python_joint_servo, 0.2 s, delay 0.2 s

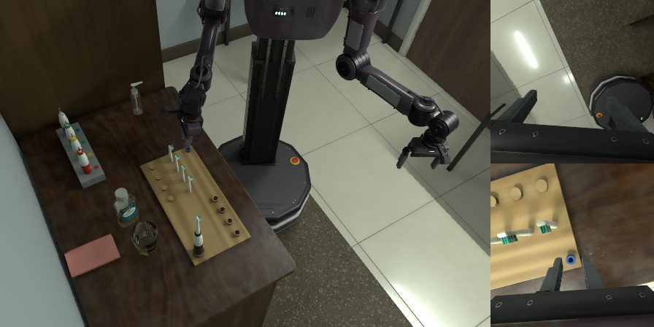R joints -40 0 10 119 8 -76 56, 247 -325 62, 5 -15 -99, -95 -31 0, 30. L joints 0 0 37 96 1 -97 -38, 376 458 105, 0 0 -100, 0 -100 0, 110. Torso joints 842. Base. Camera 1217 -239 1256, -59 8 -80, 4 100 7
right.servo_j([-0.699, -0.004, 0.172, 2.084, 0.148, -1.322, 0.980])
right.gripper.move(0.030)
left.servo_j([0.007, 0.008, 0.647, 1.678, 0.017, -1.688, -0.665])
left.gripper.move(0.110)
torso.move(0.842)
base.move(0.000, 0.000, 0.000)

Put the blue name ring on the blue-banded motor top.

right.servo_j([-0.680, -0.017, 0.157, 2.047, 0.152, -1.308, 0.957])
